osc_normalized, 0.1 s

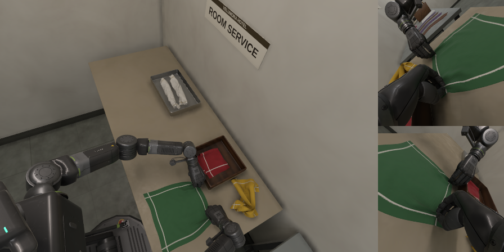R 583 -76 814, 0 4 -100, -4 100 4, 0, tips 17 44 120, 21 57 125, 4 57 124, -12 54 122, -28 56 110. L 577 119 813, 1 -5 -100, -8 100 -5, 0, tips 16 -45 120, 21 -58 124, 4 -57 124, -12 -57 121, -27 -59 110. Base. Camera 341 -154 1875, 28 49 -82, 92 -39 8

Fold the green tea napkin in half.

[0.002, 0.003, 0.001, 0.000, 0.000, 0.000, 1.00, 0.000, 0.000, 0.000, 0.000, 0.000, 0.000, 0.000, 0.000, 0.000, 0.000, 0.000, 0.000, 0.000, 0.000, 0.000, -0.001, -0.003, 0.000, 0.000, 0.000, 0.000, 1.00, 0.003, -0.008, -0.002, 0.000, 0.009, -0.004, 0.000, 0.000, 0.000, 0.000, 0.000, 0.000, -0.002, 0.008, 0.000, 0.000, 0.000, 0.000]
